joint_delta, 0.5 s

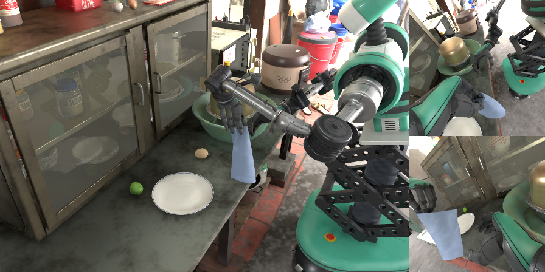R joints 60 14 -81 113 -1 -48 122, 410 249 167, -7 89 -45, 100 8 0, 50, tips 15 14 124, 21 79 125, 4 80 126, -13 79 121, -28 82 109. L joints 41 80 -6 95 113 -104 -48, 424 412 264, -32 7 -95, -34 92 18, 0, tips 17 -39 125, 22 -54 126, 3 -48 125, -12 -47 122, -27 -49 109. Torso joints 110. Camera 68 1288 841, 41 -73 -54, -87 -49 0

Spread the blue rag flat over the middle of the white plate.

R674529469417773688394501t500500500i500500500r500500500l500499500 L683453335471479398355500t500482493i498512496m501503499r500499500l500499500
